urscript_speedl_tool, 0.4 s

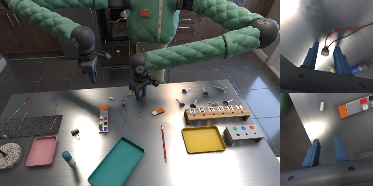R -220 562 618, 0 100 0, 2 0 -100, 28. L -6 690 626, 1 100 0, -71 1 -71, 32. Camera 708, -1 73 68, 100 2 0

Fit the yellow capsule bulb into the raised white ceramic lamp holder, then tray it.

speedl(in_tool([0.000, 0.000, 0.000, 0.00, 0.00, 0.00]), a=5) # right
rq_move(190) # right
speedl(in_tool([0.000, 0.001, 0.014, 0.00, 0.00, -0.01]), a=5) # left
rq_move(181) # left
